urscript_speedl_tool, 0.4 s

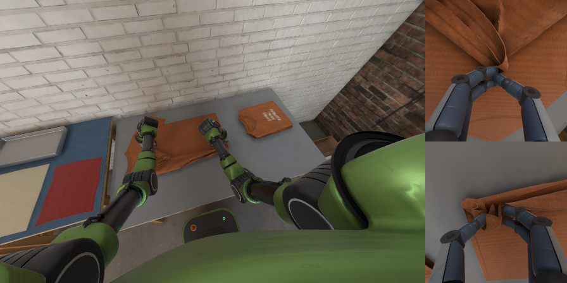R 41 807 468, 0 100 -1, -96 0 -26, 26, tips 0 -22 145, 12 21 146, -12 20 147. L -408 823 463, 0 100 0, -96 0 -26, 0, tips 0 2 141, 12 -5 144, -12 -3 143. Base. Head -15 58. Camera 855, 0 85 53, 100 0 0

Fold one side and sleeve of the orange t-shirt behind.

speedl(in_tool([-0.039, -0.005, -0.036, 0.01, -0.01, 0.00]), a=5) # right
rq_move(169) # right
set_thumb([0.000, -0.013, 0.000]) # right
set_index([0.000, 0.013, 0.000]) # right
set_middle([0.000, 0.014, 0.000]) # right
speedl(in_tool([0.000, 0.000, 0.000, 0.00, 0.00, 0.00]), a=5) # left
rq_move(255) # left
set_thumb([0.000, 0.000, 0.000]) # left
set_index([0.000, 0.000, 0.000]) # left
set_middle([0.000, 0.000, 0.000]) # left
set_base([0.000, 0.000, 0.000])
set_head([0.00, 0.00])
